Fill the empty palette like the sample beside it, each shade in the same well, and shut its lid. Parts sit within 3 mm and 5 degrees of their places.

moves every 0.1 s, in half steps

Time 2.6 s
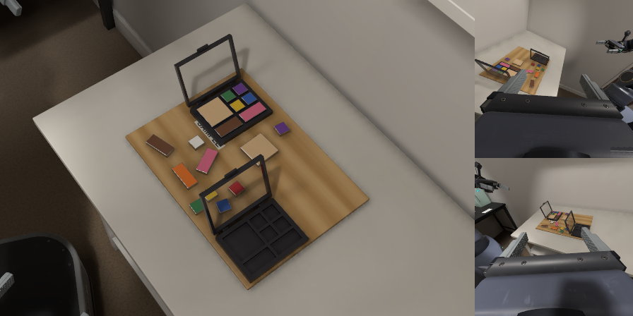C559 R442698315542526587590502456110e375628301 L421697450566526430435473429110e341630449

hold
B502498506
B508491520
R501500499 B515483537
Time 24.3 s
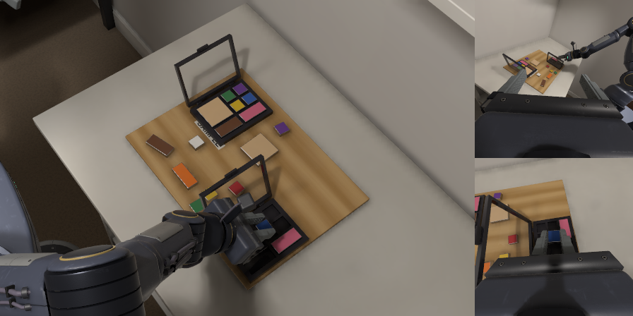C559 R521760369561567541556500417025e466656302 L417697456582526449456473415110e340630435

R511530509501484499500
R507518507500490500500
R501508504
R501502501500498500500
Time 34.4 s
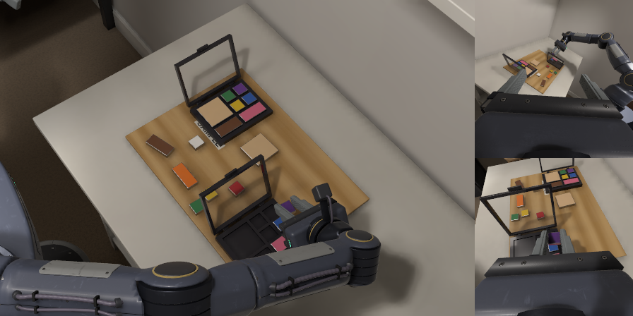C559 R529757378459560569586500551025e485692311 L417697456582526449456473415110e340630435

R495534486500480500500
R495524494499488499500
R494516500500492500500
R494506500500496500500
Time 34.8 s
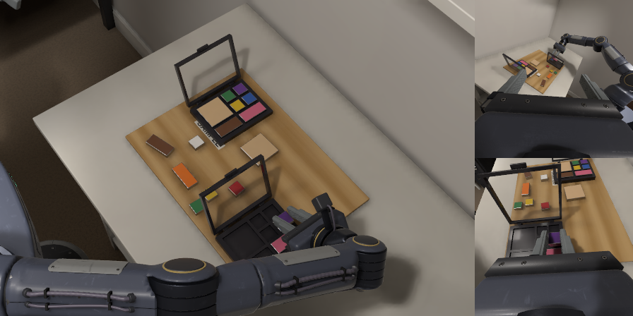C559 R528763376452561564580500560025e487700315 L417697456582526449456473415110e340630435

R497502500
hold
hold
hold
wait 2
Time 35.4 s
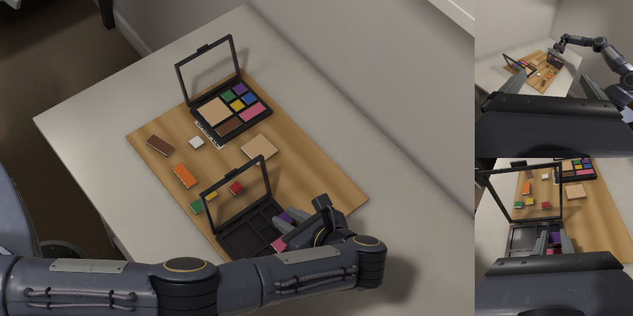C559 R528763376452561563580500560025e487700316 L417697456582526449456473415110e340630435

R491500508
R484502518
R481504526
R478506529
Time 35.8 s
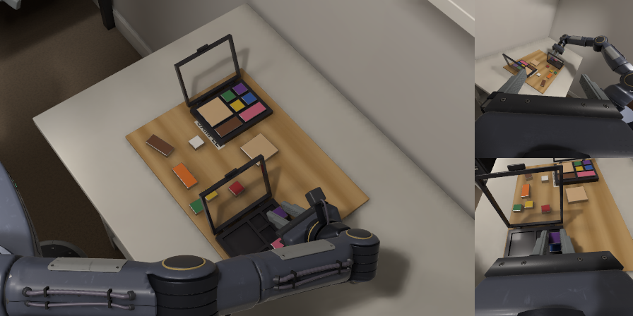C559 R525764380452561563580500560025e487699316 L417697456582526449456473415110e340630435

R479510525
R484512518
R491512508
R496512504
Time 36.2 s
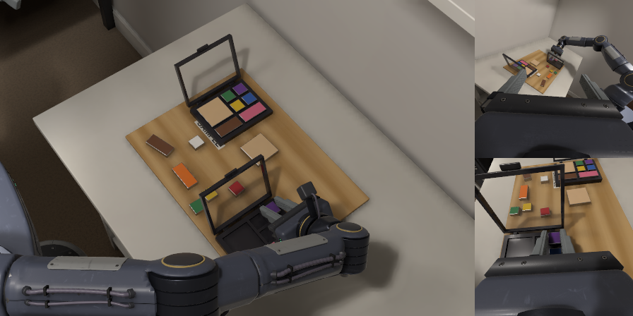C559 R523767384452561563580500560025e487698316 L417697456582526449456473415110e340630435

R499512501
R497512500
R497508500
hold
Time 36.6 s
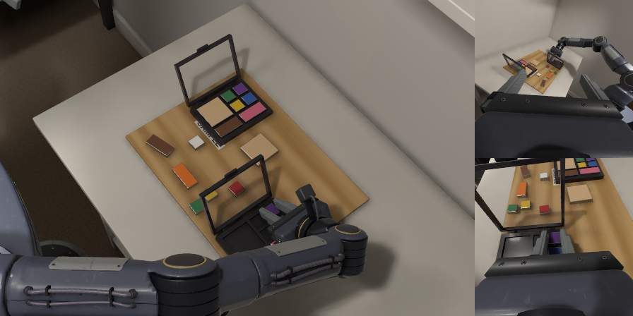C559 R523769384452560563580500560025e487700317 L417697456582526449456473415110e340630435

hold
hold
R499498499500500500515
hold
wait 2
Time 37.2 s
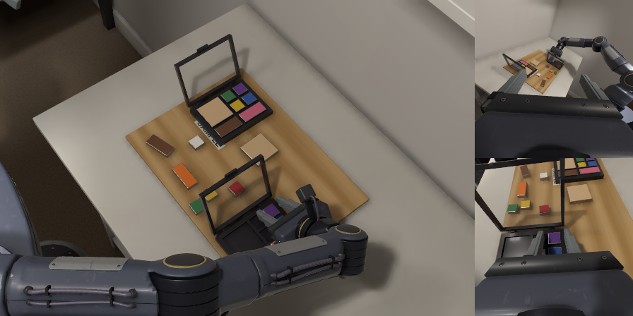C559 R523769384452561563580500560040e487700317 L417697456582526449456473415110e340630435

hold
hold
R497490500500504500500
R499474501499510499500
R499452501499516499500
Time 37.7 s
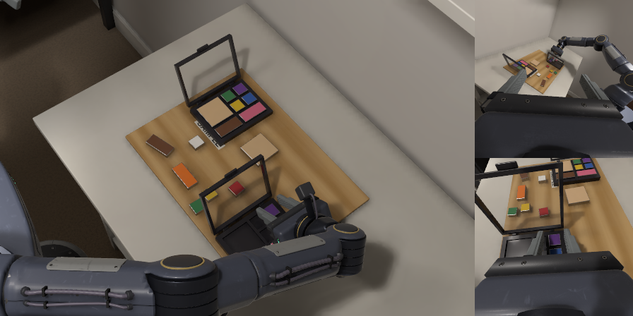C559 R523766384455561565582500557040e486697315 L417697456582526449456473415110e340630435

R496432501499524499500
R490420504499530499500
R483416505497534497500e461404452
R477416510497536497500
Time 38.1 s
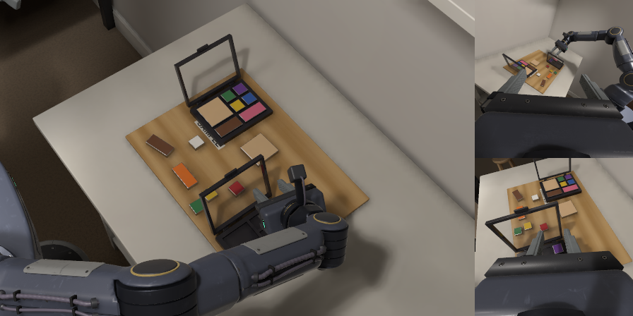C559 R521752385469562572592500540040e480679306 L417697456582526449456473415110e340630435

R470422512497538500500
R464430514497538500500
R458438517497538500500
R455448520497536500500
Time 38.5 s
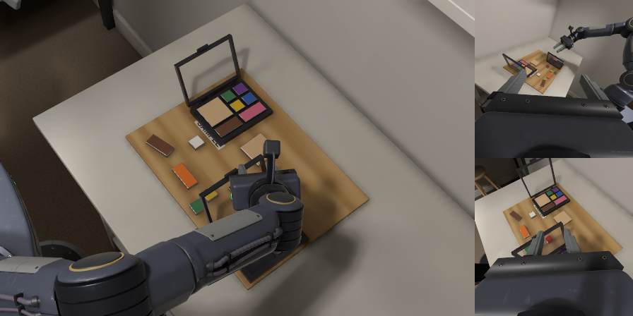C559 R513736389493565576600500509040e468659301 L417697456582526449456473415110e340630435

R451456521497536500500
R450468519497536500500
R447478519497536500500
R447486519496536501500
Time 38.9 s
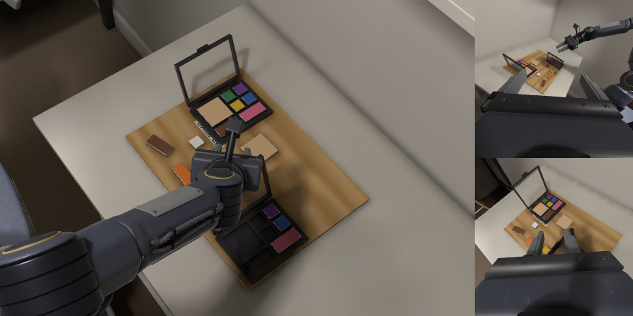C559 R502730393513566574598500483040e456646301 L417697456582526449456473415110e340630435

R446496518496536501500
R448508515497536500500
R447518511497538500500
R450528508496538501500
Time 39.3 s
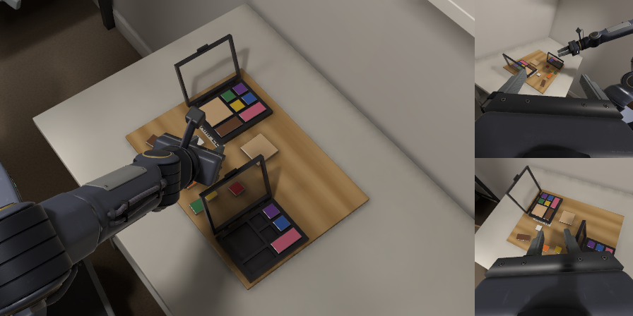C559 R491732396532568566590500457040e448640305 L417697456582526449456473415110e340630435

R455538504497538503500
R461550496497536503500e524510538
R468562486497536500500e540524540
R478572477497536500500e555538545
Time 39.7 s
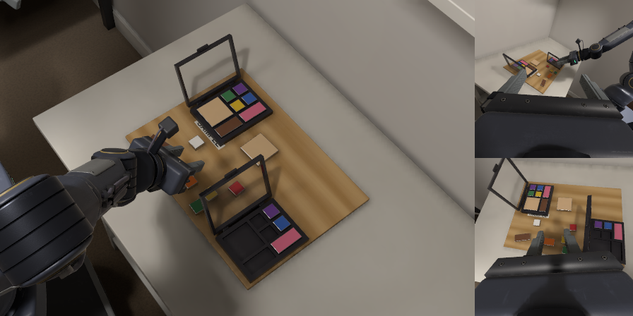C559 R484744395547570554576500435040e452641313 L417697456582526449456473415110e340630435

R490578468499536501500e566550542
R503574462499532501500e565556535
R513566461499526501500e557554523
R513550467499520501500e542544513
